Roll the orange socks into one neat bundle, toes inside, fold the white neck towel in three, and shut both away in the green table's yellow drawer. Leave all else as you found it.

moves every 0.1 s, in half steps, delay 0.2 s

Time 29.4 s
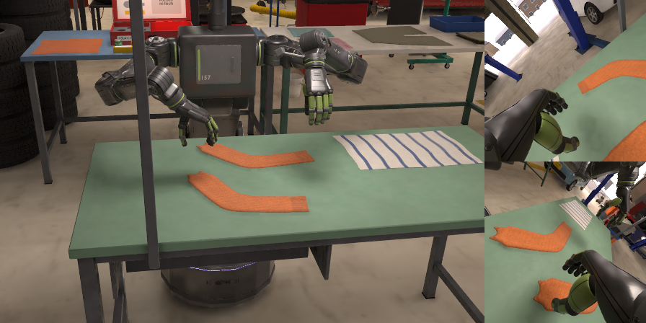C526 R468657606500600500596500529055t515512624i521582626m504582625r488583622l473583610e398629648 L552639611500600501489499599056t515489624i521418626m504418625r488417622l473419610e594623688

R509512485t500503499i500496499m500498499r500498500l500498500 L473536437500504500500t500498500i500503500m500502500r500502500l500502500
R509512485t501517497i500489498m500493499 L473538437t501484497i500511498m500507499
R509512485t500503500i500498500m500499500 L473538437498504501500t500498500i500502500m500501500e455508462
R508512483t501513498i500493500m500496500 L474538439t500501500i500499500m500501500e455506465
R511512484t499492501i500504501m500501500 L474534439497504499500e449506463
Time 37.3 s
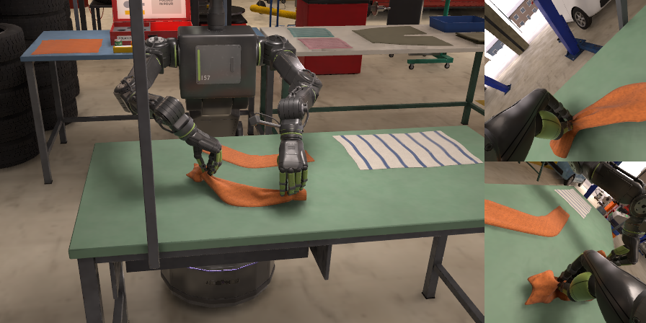C526 R476674593500600500596500526000t514539625i522551626m502550625r488547621l473549609e413633645 L533673563501600500501500600000t514461625i521448626m502450625r488453622l472451610e552630661

R505416549500498500500 L509420553e557474516
R503430557500492500500 L512430573500492500500
R499456559500484500500 L514452590500484500500
R499474559500480500500 L516472601500480500500
R497484560503480501500e482498504 L514484606502480499500
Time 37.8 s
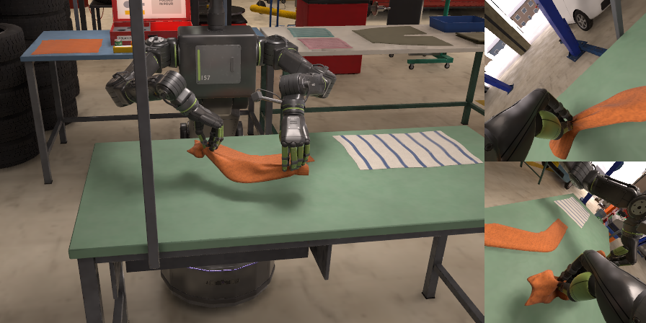C526 R477657603500600500596500529000t514539625i522551626m502550625r488547621l473549609e407629646 L534658574501600499499501600000t514461625i521448626m502450625r488453622l472451610e566626666

R497490563503480501500 L514490606502480499500
R495492564500480500500 L514490606503478501500
R498498565500480500500 L513496605503480501500
R501506566500484500500 L514506602502482499500e542504542
R504518568502490499500 L514520590e542506545
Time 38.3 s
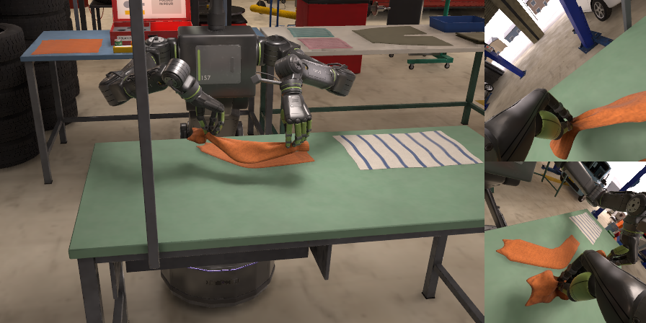C526 R477653620500600500589500546000t514540625i522551626m502550625r488547621l473549609e401629647 L537653602501600499480501598000t514461625i521448626m502450625r488453622l472451610e583629678

R507530568 L512532577
R508540566m503489495 L512540568
R507544561 L510544562
R506544551 L508544551
R505544539t507540479 L506542541
